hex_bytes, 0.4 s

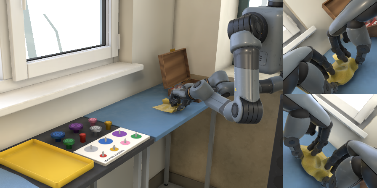R 228 589 1743, -40 91 8, -88 -41 24, 17, tips 17 30 124, 25 63 125, 6 64 124, -13 41 64. L 192 587 1677, -23 91 34, 56 41 -72, 17, tips 17 -31 123, 25 -64 125, 6 -65 124, -13 -41 64. Base. Camera 618, 1 30 95, 100 -3 0

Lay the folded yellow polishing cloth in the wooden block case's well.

808859704840820811BBC8017E980080781980380081C7FE8027F58117F47A66FF7B98057ECB747FE80F8007FD7F97FB8007FB7FC800800800800800800
